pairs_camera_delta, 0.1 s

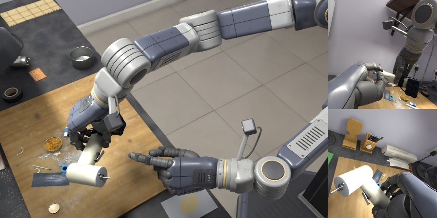R -150 75 766, 14 64 76, -99 12 8, 29, tips 20 29 124, 23 76 126, 3 70 123, -14 66 123, -28 86 110. L -15 99 733, -66 -18 73, 75 -14 65, 0, tips 33 -78 94, 29 -110 121, 5 -41 64, -9 -38 59, -22 -37 55. Camera 802, 1 -66 -75

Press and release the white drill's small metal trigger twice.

R: position x=+10 y=-12 z=-19 rotation rx=-1.0 ry=+2.8 rz=-2.1 grip=-15 thumb thumb_x=-1 thumb_y=+34 thumb_z=-16 index index_x=+0 index_y=-16 index_z=-2 middle middle_x=+1 middle_y=-11 middle_z=-5 ring ring_x=+1 ring_y=-8 ring_z=-3 little little_x=+0 little_y=+0 little_z=+0 | L: position x=-23 y=-4 z=+14 rotation rx=-0.3 ry=-0.6 rz=-0.8 thumb thumb_x=+0 thumb_y=+0 thumb_z=+0 index index_x=+0 index_y=+0 index_z=+0 middle middle_x=+0 middle_y=+0 middle_z=+0 ring ring_x=+0 ring_y=+0 ring_z=+0 little little_x=+0 little_y=+0 little_z=+1
